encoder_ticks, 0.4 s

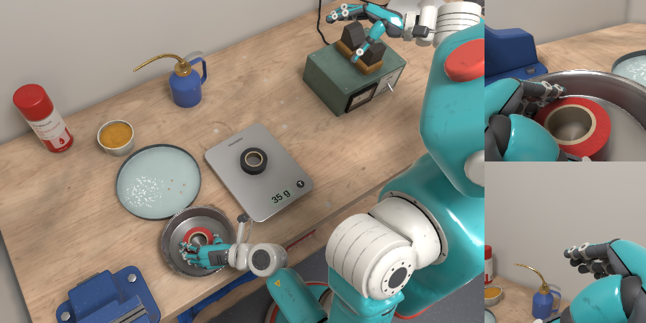R joints 65 47 -31 136 -122 68 -94, 324 -37 1250, 22 79 -57, 94 -1 35, 63, tips 10 -8 81, 14 69 82, 3 70 83, -8 70 80, -19 69 68. L joints -29 12 7 118 -43 -46 123, 267 283 912, 76 1 -65, -11 -98 -14, 59, tips 5 0 82, 14 -69 82, 3 -69 82, -10 -66 80, -18 -66 69. Torso joints 461. Camera -7 374 1702, 42 -29 -86, -53 -85 2
2792,2585,1699,3599,663,2824,980,63,10,-8,81,14,69,82,3,70,83,-8,70,80,-19,69,68,1723,2186,2122,3387,1564,1524,3451,59,5,0,82,14,-69,82,3,-69,82,-10,-66,80,-18,-66,69,461

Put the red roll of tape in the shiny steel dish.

2792,2585,1699,3600,663,2824,981,63,10,-8,81,14,69,82,3,70,83,-8,70,80,-19,69,68,1723,2186,2121,3389,1564,1523,3450,63,6,14,78,14,-80,76,3,-80,77,-9,-79,75,-18,-77,61,461
